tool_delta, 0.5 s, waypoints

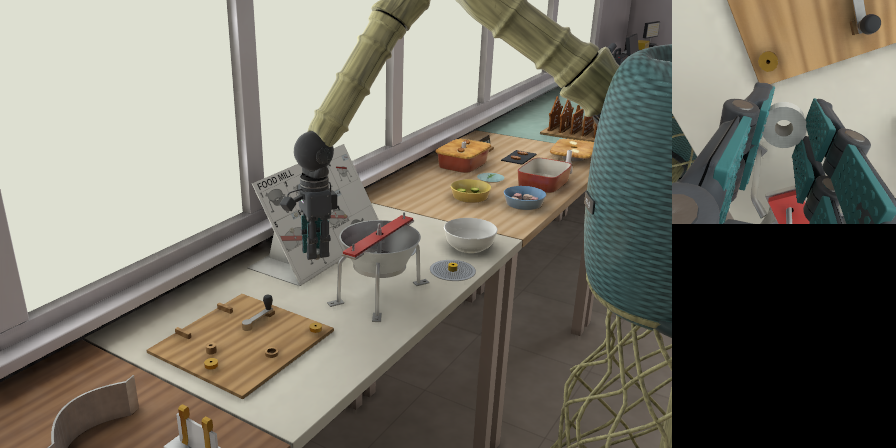R -59 701 1475, -1 100 0, -32 0 95, 27. Base. Camera 916, -1 40 92, 100 2 0

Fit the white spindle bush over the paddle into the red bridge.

R324600465500499500488 B500500500
